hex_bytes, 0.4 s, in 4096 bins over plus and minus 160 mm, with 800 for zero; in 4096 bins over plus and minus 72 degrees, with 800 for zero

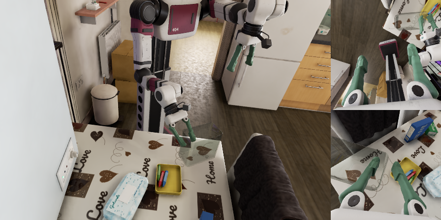R 142 601 604, 49 58 -65, -84 11 -54, 32. L 318 332 759, 0 100 0, -80 0 -60, 100. Camera 739, 5 60 80, 100 -9 0

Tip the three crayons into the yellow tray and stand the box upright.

8FB7DC5A2800800800AE1800800800800800800000
